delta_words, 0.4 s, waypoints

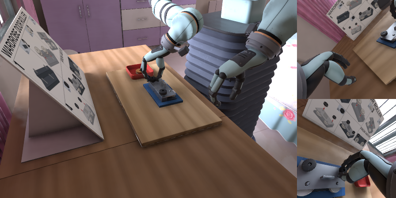R 13 332 627, 0 100 0, -98 0 19, 16, tips 15 23 104, 20 52 105, 5 52 105. L 173 262 398, 0 100 0, 93 0 37, 33, tips 13 -16 105, 20 -62 105, 5 -62 105. Base. Camera 392, 0 55 83, 100 0 0

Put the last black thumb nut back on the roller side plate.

R right 1 up 1 ccw 41 open 7t499496500i500504500m500504500 L right 1 open 1t500500500i500500500m500500500 B500500500
